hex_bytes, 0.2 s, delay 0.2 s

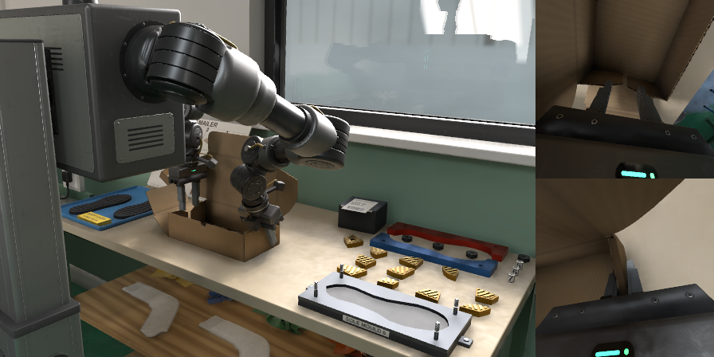R 11 519 1275, 27 89 37, 80 0 -60, 10. L -229 463 1410, 1 100 1, -61 1 -79, 43. Base. Camera 1346, 0 26 97, 100 -1 0

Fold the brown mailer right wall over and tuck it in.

8027F27F9806805804F0B800800800800800800975800800800
